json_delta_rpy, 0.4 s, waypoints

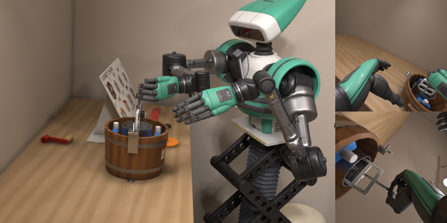R 579 102 267, 75 -64 -14, 64 76 -7, 0, tips 19 37 107, 19 52 109, 7 45 63, -10 43 56, -22 42 51. L 489 331 280, 36 -68 -63, -90 -42 -6, 96, tips 15 12 123, 21 -106 124, 4 -106 125, -13 -107 122, -28 -104 102. Base. Camera 1021 1459 645, -36 -89 -29, -93 35 8

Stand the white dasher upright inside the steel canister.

{"right": {"position": {"x": -0.5, "y": 0.5, "z": -46.2}, "rotation": {"roll": 0.0, "pitch": 0.1, "yaw": 0.0}, "thumb": {"thumb_x": 1.4, "thumb_y": 15.7, "thumb_z": -8.4}, "index": {"index_x": 3.1, "index_y": -15.2, "index_z": -11.4}, "middle": {"middle_x": 0.0, "middle_y": 0.0, "middle_z": -0.1}, "ring": {"ring_x": 0.7, "ring_y": -0.6, "ring_z": 0.6}, "little": {"little_x": 0.4, "little_y": 0.0, "little_z": -0.1}}, "left": {"position": {"x": -0.1, "y": -0.4, "z": -0.4}}, "base": {"forward": -0.1, "left": 0.1, "turn_left": 0.0}}
